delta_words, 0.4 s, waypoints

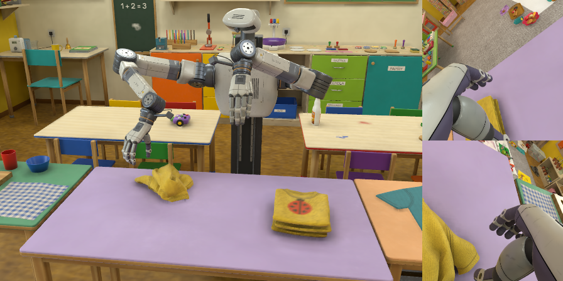R -280 643 1456, 0 100 0, -61 0 -79, 65, tips 15 7 125, 21 87 126, 4 87 125, -12 88 122, -28 89 109. L 79 426 1310, 0 100 0, 13 0 99, 96, tips 15 12 123, 21 -106 124, 4 -106 125, -13 -107 122, -28 -104 102. Camera 752, 0 37 93, 100 1 0

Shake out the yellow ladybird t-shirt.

R right 1 down 36 near 2 ccw 1 open 1t500500500i500500500m500499500r500500500l500500500 L right 0
